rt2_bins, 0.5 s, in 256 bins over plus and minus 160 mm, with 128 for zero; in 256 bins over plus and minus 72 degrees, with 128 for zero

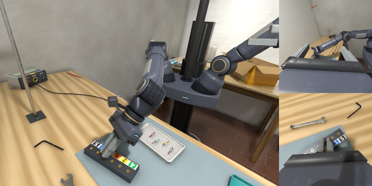R 775 -10 44, 58 -28 -76, -44 -90 0, 7. L 456 280 389, 27 -96 -7, -92 -23 -32, 110. Camera 994 225 405, -77 -46 -45, -54 84 7

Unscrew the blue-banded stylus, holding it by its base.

0 128 127 128 128 128 133 245 128 128 128 128 128 128 0
